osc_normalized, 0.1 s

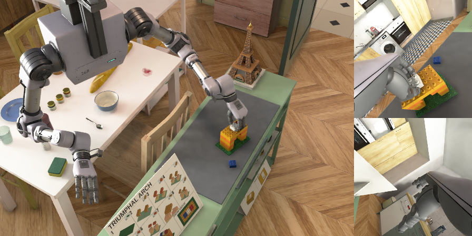R 455 -290 1103, 54 -45 -71, 79 -1 61, 96, tips 15 -12 123, 26 105 124, 5 106 125, -16 106 122, -40 102 103. L 405 493 919, 2 -3 -100, -100 -6 -2, 25, tips 15 -25 124, 22 -66 125, 5 -65 124, -12 -43 56, -28 -40 51. Base. Camera 1311 -481 2356, -57 40 -72, 59 80 -3

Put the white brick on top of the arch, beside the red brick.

[0.000, 0.000, 0.000, 0.000, 0.000, 0.000, -1.00, 0.000, 0.000, 0.000, 0.000, 0.000, 0.000, 0.000, 0.000, 0.000, 0.000, 0.000, 0.000, 0.000, 0.000, 0.000, 0.014, 0.001, 0.022, 0.003, -0.015, -0.006, 0.74, -0.006, 0.075, 0.022, 0.003, -0.035, 0.010, 0.000, -0.029, 0.010, 0.000, 0.000, 0.000, 0.000, 0.000, 0.000, 0.000, 0.000, 0.000]
